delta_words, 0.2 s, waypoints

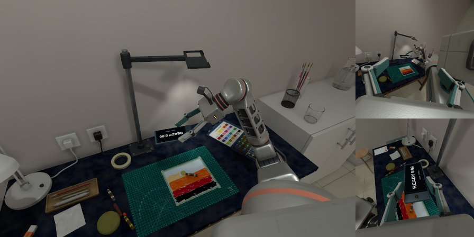R 14 514 568, -75 66 -9, -17 -6 98, 72. L -116 195 -83, 27 18 95, 96 -10 -26, 144. Camera 1512, 0 62 78, 100 0 0

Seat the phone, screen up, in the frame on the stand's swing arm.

R left 25 up 53 near 41 tipnear 2 cw 3 tipleft 2 close 19 L right 0
